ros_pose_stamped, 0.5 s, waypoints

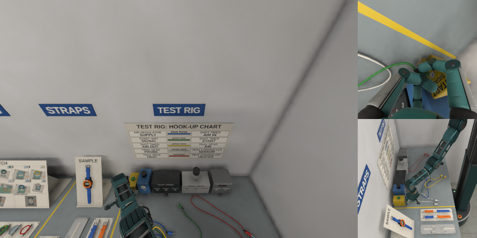R 487 308 824, 41 0 -91, 91 1 41, 20, tips 0 30 106, 10 6 133, -11 7 134. Base. Head 0 33. Camera 119 0 1668, 84 0 -55, 0 -100 0
pose: {position: {x: 0.4870, y: 0.3082, z: 0.8238}, orientation: {x: 0.687, y: 0.696, z: 0.147, w: 0.147}}
gripper: {position: 0.0201}
thumb: {thumb_x: 0.0000, thumb_y: 0.0299, thumb_z: 0.1056}
index: {index_x: 0.0103, index_y: 0.0060, index_z: 0.1334}
middle: {middle_x: -0.0115, middle_y: 0.0066, middle_z: 0.1335}
base: {forward: 0.0000, left: 0.0000, turn_left: 0.000}
head: {pan: -0.001, tilt: 0.579}

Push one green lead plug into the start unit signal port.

pose: {position: {x: 0.4940, y: 0.3088, z: 0.8342}, orientation: {x: 0.688, y: 0.695, z: 0.148, w: 0.148}}
gripper: {position: 0.0050}
thumb: {thumb_x: 0.0000, thumb_y: 0.0298, thumb_z: 0.1056}
index: {index_x: -0.0050, index_y: -0.0027, index_z: 0.1193}
middle: {middle_x: 0.0044, middle_y: -0.0023, middle_z: 0.1195}
